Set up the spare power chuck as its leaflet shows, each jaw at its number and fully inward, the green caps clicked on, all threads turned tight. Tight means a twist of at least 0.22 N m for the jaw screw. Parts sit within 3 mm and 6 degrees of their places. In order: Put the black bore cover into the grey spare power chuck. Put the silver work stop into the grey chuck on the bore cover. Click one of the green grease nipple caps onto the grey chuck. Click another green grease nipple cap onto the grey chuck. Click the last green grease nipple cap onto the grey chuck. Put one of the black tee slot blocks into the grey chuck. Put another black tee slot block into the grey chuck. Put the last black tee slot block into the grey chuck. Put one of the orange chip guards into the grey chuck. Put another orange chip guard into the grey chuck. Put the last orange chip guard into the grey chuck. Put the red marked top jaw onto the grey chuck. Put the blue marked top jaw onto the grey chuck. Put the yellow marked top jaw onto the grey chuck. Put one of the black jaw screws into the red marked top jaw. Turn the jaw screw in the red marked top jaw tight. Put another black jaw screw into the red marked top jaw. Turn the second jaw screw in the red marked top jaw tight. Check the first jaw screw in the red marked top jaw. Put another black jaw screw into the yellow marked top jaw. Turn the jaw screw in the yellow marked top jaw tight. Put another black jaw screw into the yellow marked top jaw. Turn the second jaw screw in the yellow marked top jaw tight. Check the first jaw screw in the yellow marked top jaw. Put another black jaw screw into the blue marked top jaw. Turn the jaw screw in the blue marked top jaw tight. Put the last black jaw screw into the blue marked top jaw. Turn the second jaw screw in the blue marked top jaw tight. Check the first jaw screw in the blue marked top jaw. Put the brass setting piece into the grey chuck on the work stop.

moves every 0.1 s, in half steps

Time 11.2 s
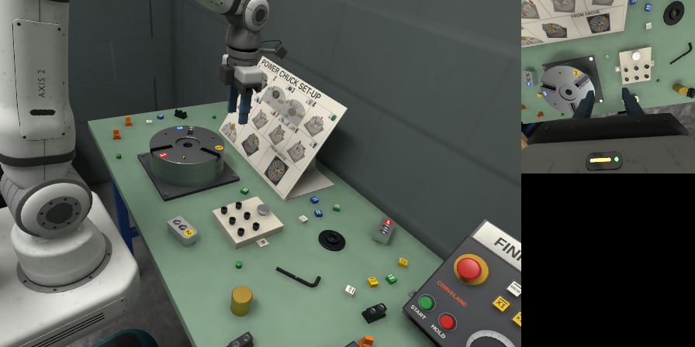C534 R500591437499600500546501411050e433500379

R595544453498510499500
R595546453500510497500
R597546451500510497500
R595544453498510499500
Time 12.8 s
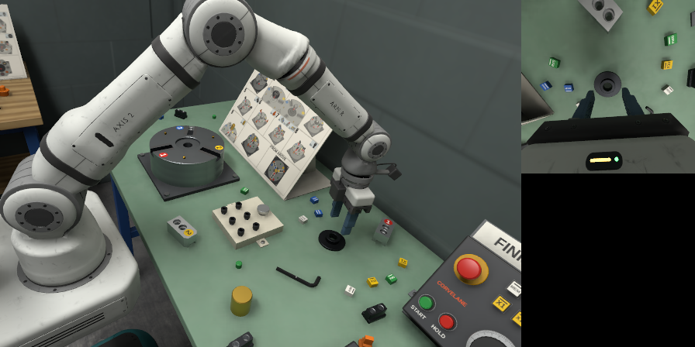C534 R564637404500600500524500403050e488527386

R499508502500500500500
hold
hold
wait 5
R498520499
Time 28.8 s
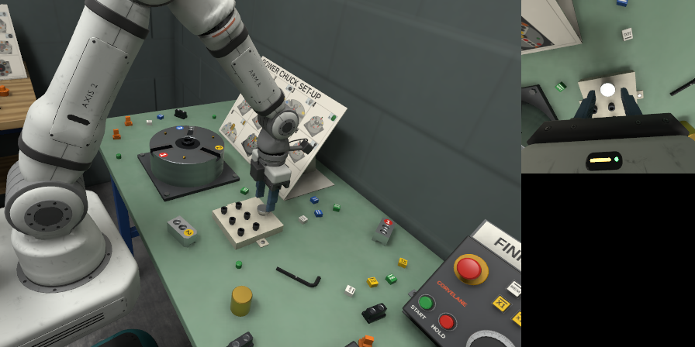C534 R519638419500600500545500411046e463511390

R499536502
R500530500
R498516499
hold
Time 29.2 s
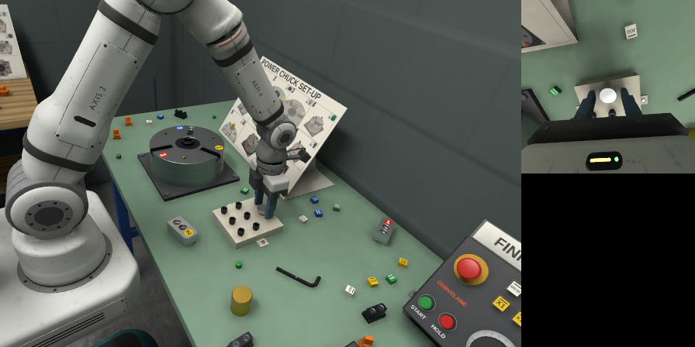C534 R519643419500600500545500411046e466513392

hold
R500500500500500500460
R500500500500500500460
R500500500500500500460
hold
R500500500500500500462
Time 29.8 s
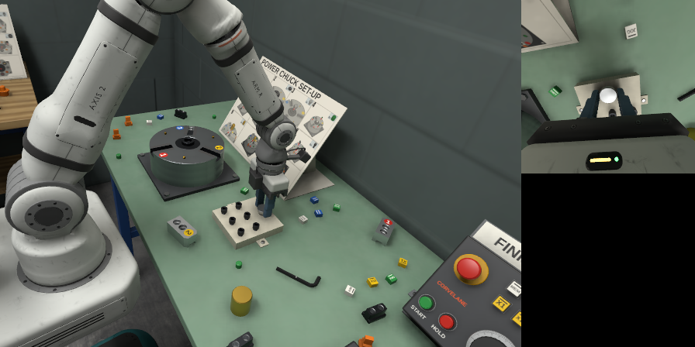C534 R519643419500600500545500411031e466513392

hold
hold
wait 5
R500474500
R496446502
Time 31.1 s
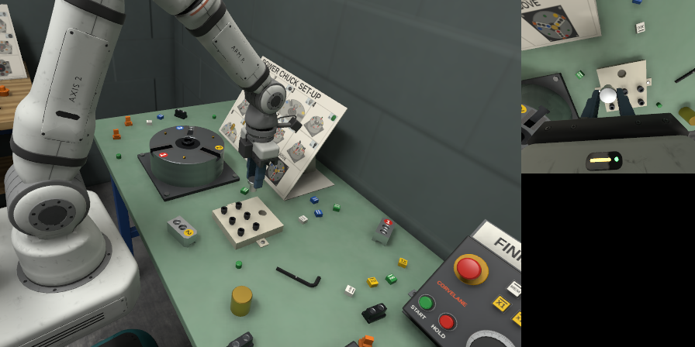C534 R509626427501600500545499411031e452506388

R420464567
R419466568
R419464568
R420464570
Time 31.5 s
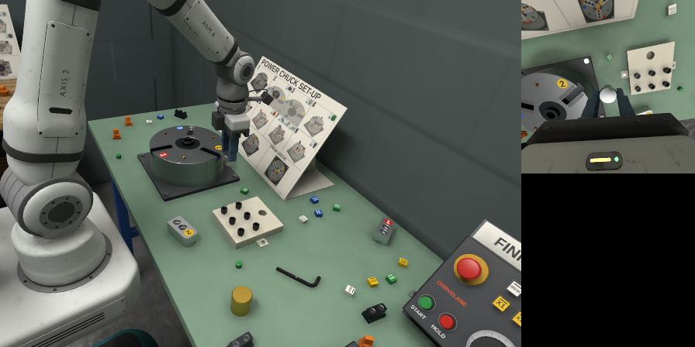C534 R492618442501600499545499411031e441503389

R419466568
R419464568
R419464568
R420468570
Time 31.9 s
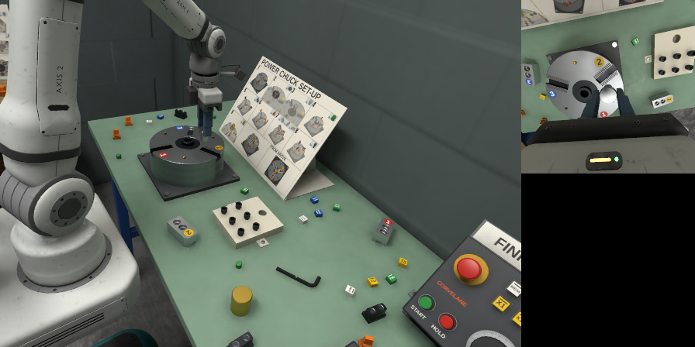C534 R474610457501600499545499411031e434502389

R427488564
R438510553
R464530533
R487538513
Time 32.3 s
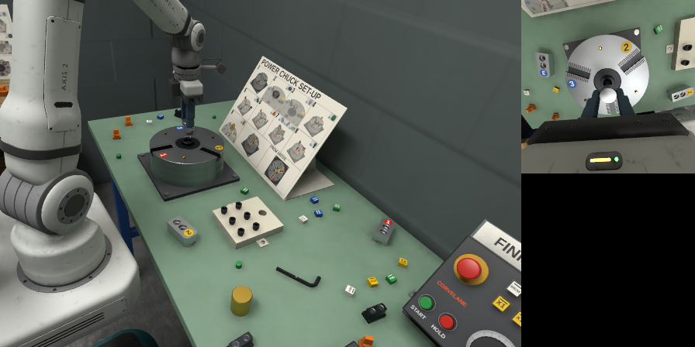C534 R464613466500600499545499411031e432503395

R499526502
R500510500502500501500
R500500500
hold
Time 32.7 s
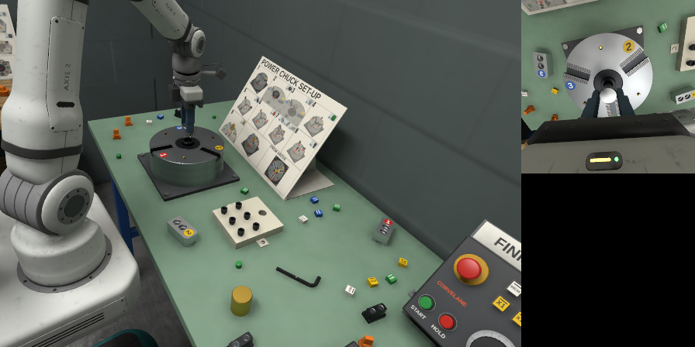C534 R464616466500600500545500411031e433504396

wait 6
R500500500
R500504500
R500508497
R500510497
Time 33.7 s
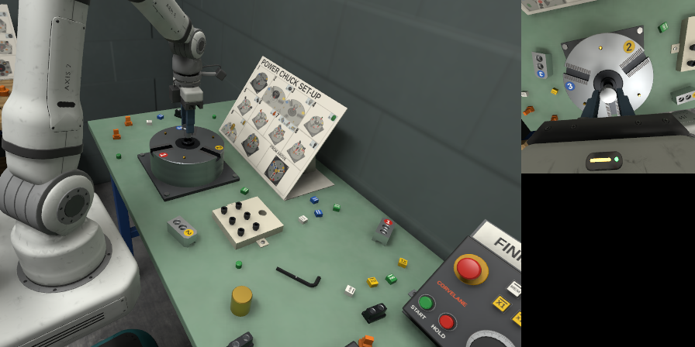C534 R464617466500600500545500411031e433504397

R500510500
R500510500
R500510500
R500510500
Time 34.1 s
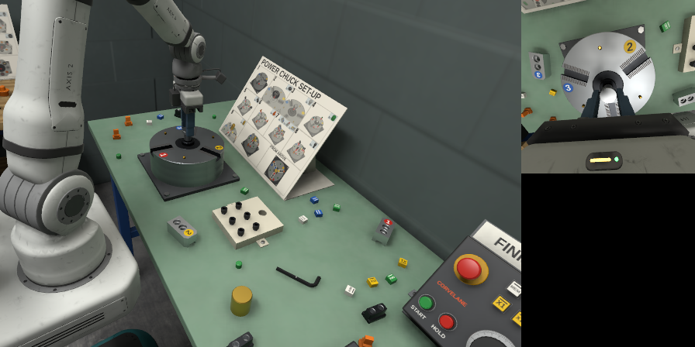C534 R464619466500600500545500411031e434504398

R500510500
R500510500
R498510499
R498510499
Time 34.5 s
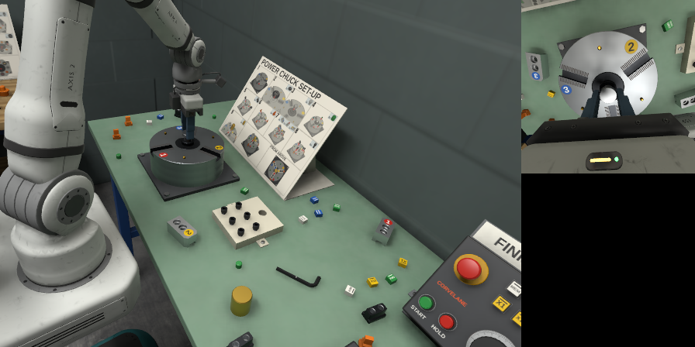C534 R464622466500600500545500411031e435505399

R500508500
R500508500
R500510500
R500510500
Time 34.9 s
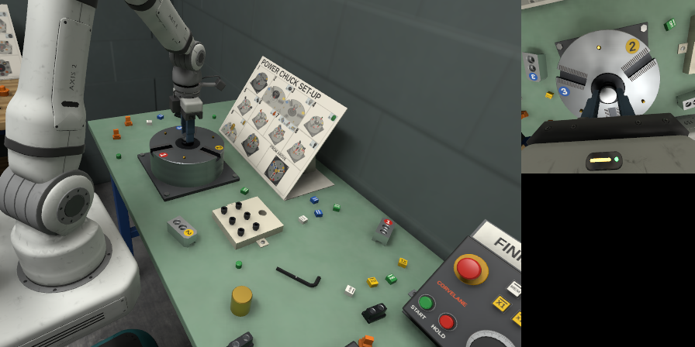C534 R464624466500600500545500411031e435505401

R500510500
R500510500
R500508500
R500498500
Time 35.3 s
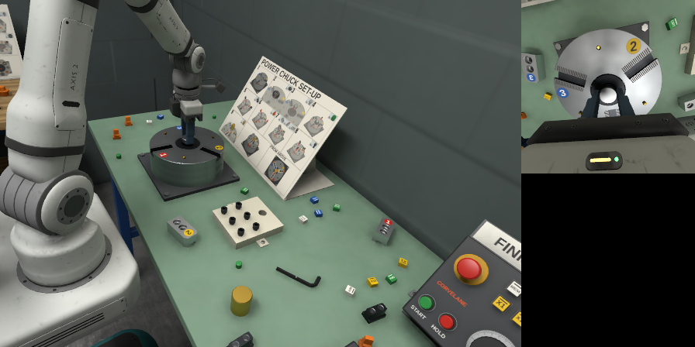C534 R464625466500600500545500411031e436506402

hold
hold
hold
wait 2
R500500500500500500512
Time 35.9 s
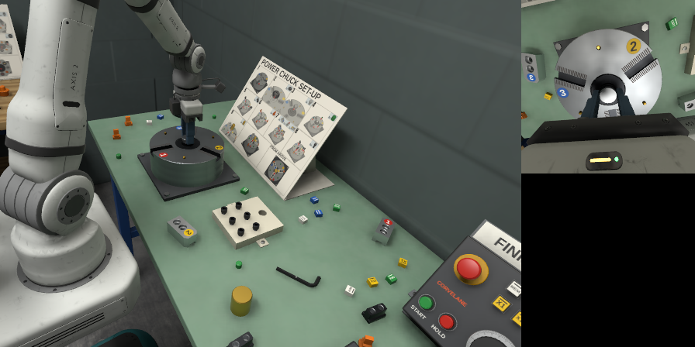C534 R464625466500600500545500411031e435506401

hold
hold
hold
hold
hold
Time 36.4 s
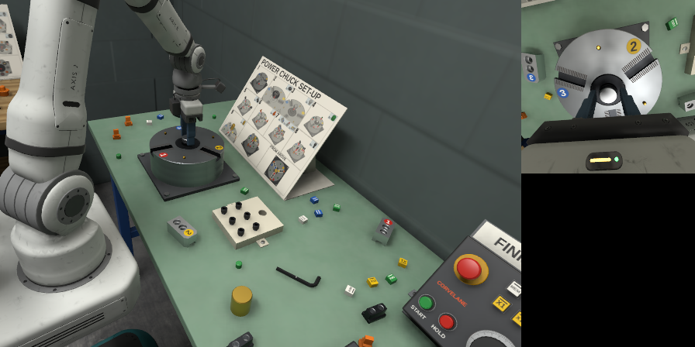C534 R464625466500600500545500411043e436506402

R496474499500496500486
R484452500500488500500
R446460504500474500500
R407486508500458500500
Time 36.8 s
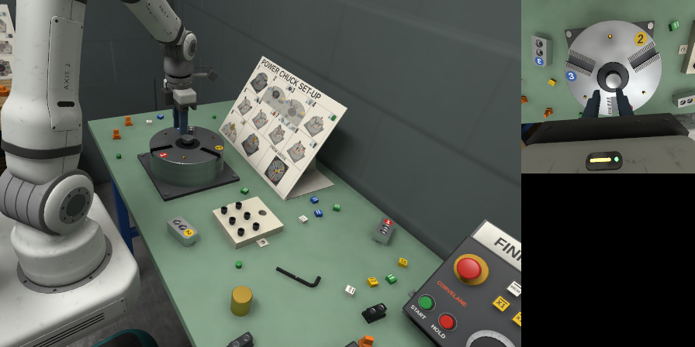C534 R456618467500600500557500418029e432504397

R386500512500446500500
R383502513500436500500
R383506513500430500500
R385512511499428502500
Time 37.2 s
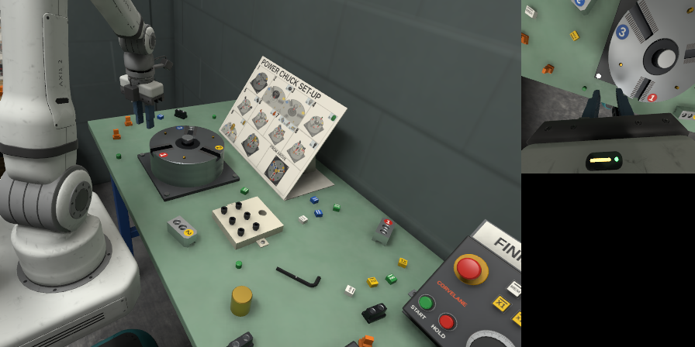C534 R431619469501600500589499455029e424503396

R390530510499430502500
R401552509500434500500
R428576507500442500500
R456590504500452503500
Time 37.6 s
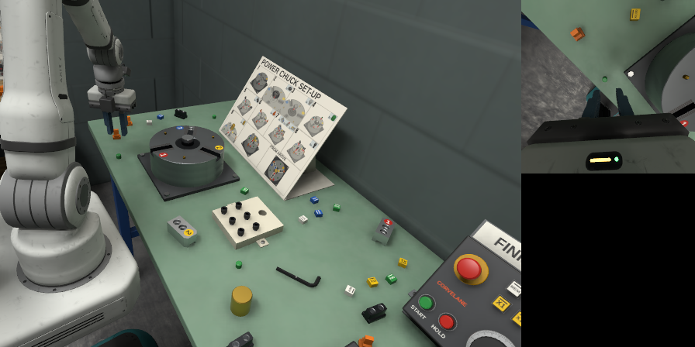C534 R413632471501600500600499499029e418506405

R480580502500470503500
R494556501500484500500
R498528499
hold
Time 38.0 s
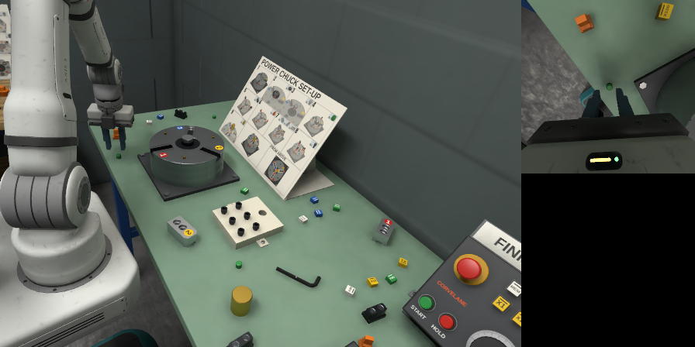C534 R411642471501600500599499510029e416510414

R500500500
hold
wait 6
R503518502
R506534502
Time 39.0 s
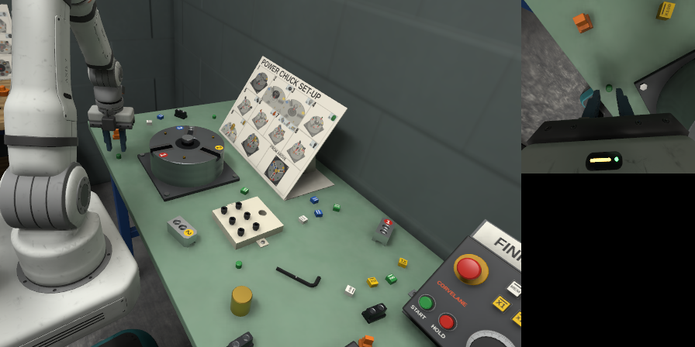C534 R411645471500600500599500510029e416511415

R504538501
R500530500
R500518500502500501500
hold
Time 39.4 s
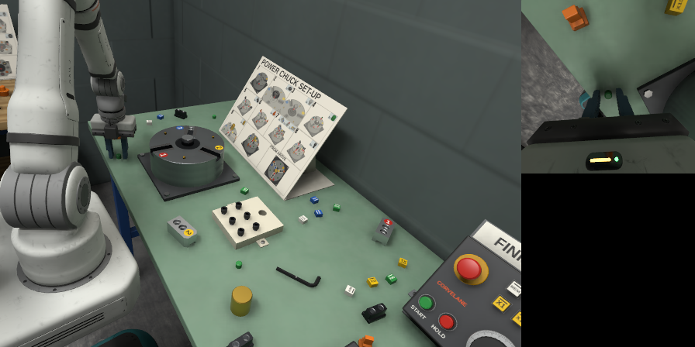C534 R412650472500600500599500510029e416514420

R501500498
hold
R500498500500500500471
hold
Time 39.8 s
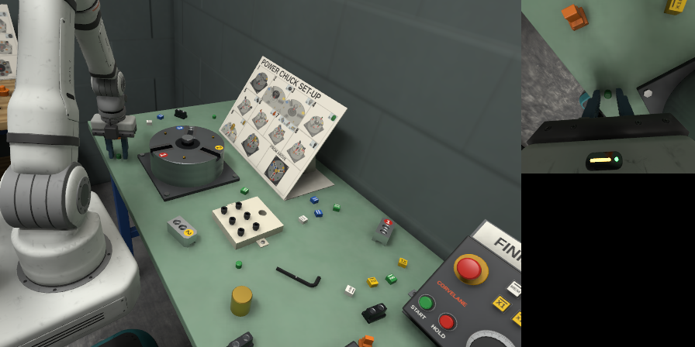C534 R412650472500600500599500510026e416514420

R500500500
hold
hold
hold
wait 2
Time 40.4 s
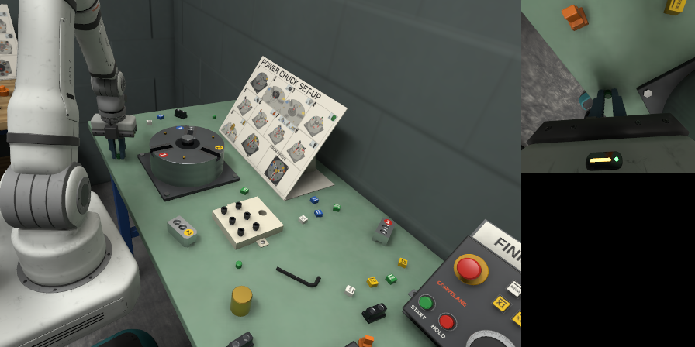C534 R412650472500600500599500510013e416514420

R500476500
R504448501
R520424500
R539416502
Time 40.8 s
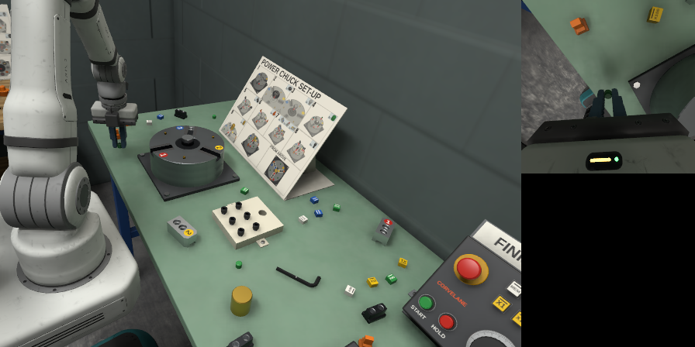C534 R415638472500600501599500510013e418510413

R561420507
R579432509
R589442509498500499500
R592446509
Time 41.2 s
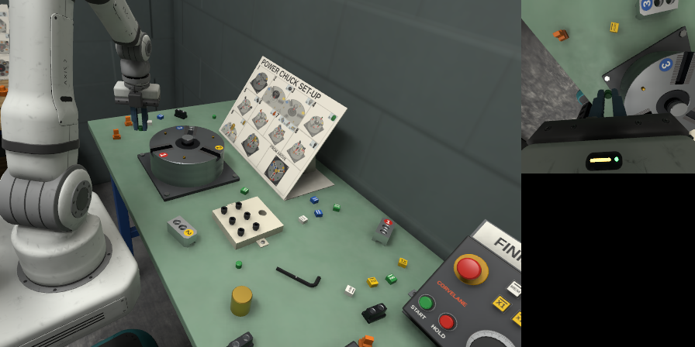C534 R432623474499600500599501510013e424505403

R589454509
R581466510
R552498505
R522526502
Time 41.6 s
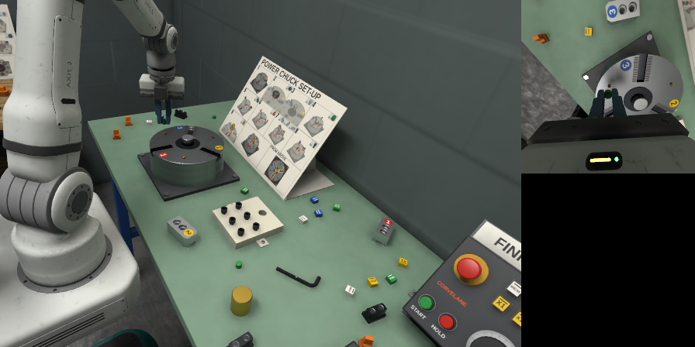C534 R446619475500600500599500510013e429505402

R503524502
hold
R498500499
hold
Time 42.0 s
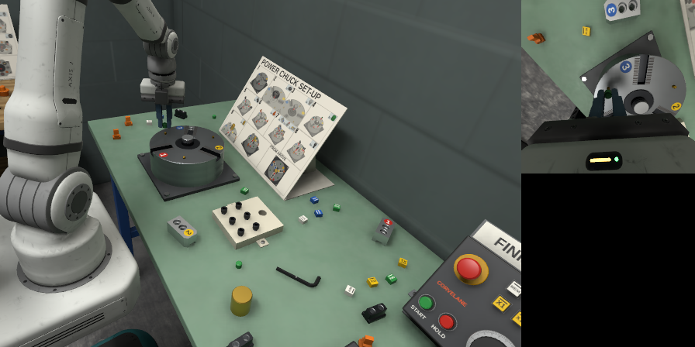C534 R446621475500600500599500510013e429506404

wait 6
R501502498
R501506498
R501510498
R500510500
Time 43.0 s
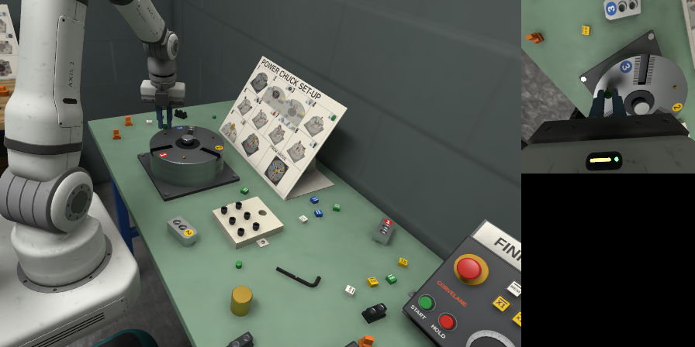C534 R446623475500600500599500510013e430506404

R500510500
R500510500
R500510500
R500510500
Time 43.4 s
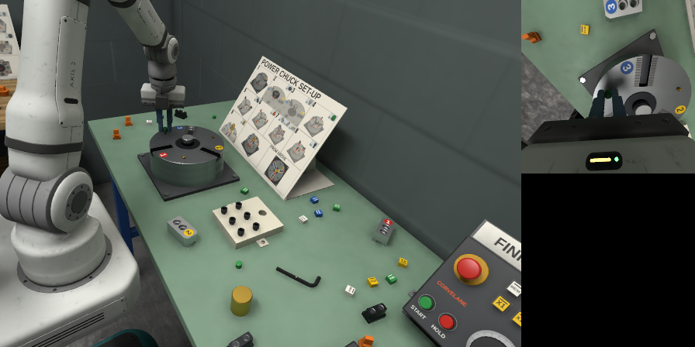C534 R446625475500600500599500510013e430507406

R500510500
R500510500
R500510500
R500510500
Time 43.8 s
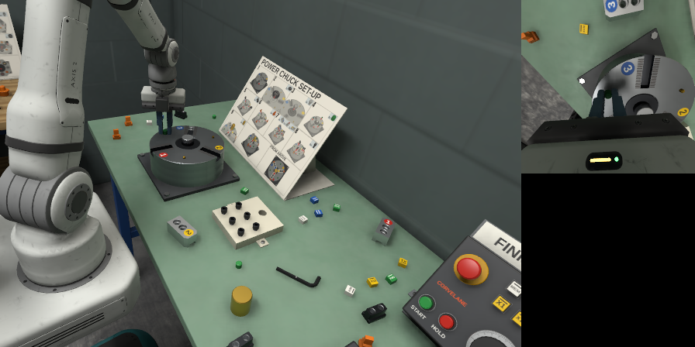C534 R446627475500600500599500510013e430507407

R500514500
R500518500
R498520499
R500502503500500500500
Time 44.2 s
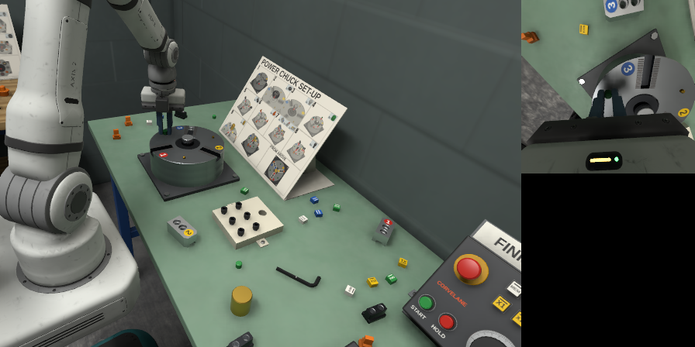C534 R446627475500600501599500510013e430507407

R500500500
hold
hold
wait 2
R500500500500500500512
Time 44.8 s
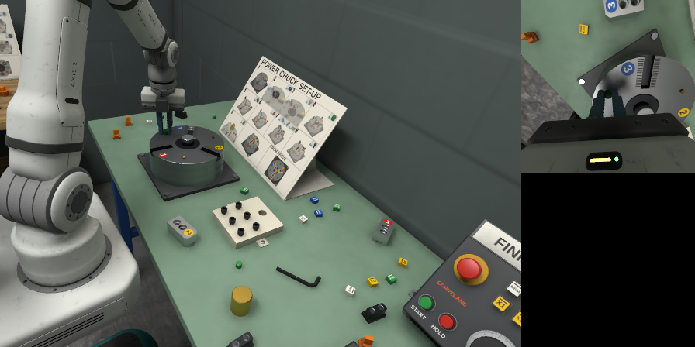C534 R446627475500600500599500510013e430507407

hold
hold
hold
hold
hold
